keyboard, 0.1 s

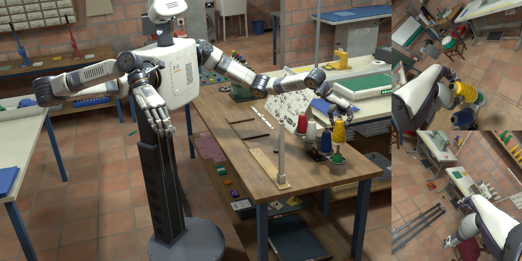R -170 500 1084, 0 100 0, 59 0 -81, 96, tips 15 -12 123, 21 106 124, 4 106 125, -13 107 122, -28 104 102. L 552 728 1437, 1 100 -6, -95 2 30, 32, tips 14 -23 124, 24 -70 125, 6 -71 125, -10 -43 56, -22 -42 51. Base. Camera 976, -4 44 90, 100 10 0

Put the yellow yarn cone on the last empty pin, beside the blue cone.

L> f13 x14
